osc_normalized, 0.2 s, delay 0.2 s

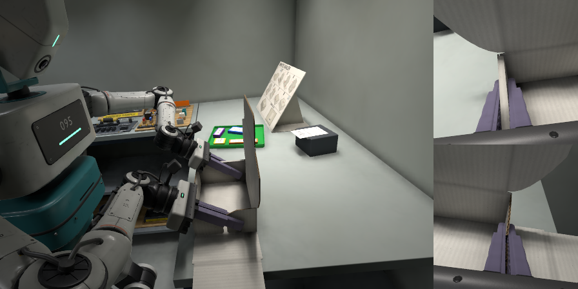R 529 -90 35, 88 -2 -48, -2 -100 0, 3. L 551 144 32, 82 -1 -57, -2 -100 0, 9. Base. Camera 509 -562 467, -2 91 -42, 100 -2 -10

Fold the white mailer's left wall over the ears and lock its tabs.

[-0.062, -0.032, 0.151, 0.054, 0.153, 0.006, 0.54, 0.000, 0.000, 0.000, 0.000, 0.000, 0.000, 1.00, 0.000, 0.000, 0.000]
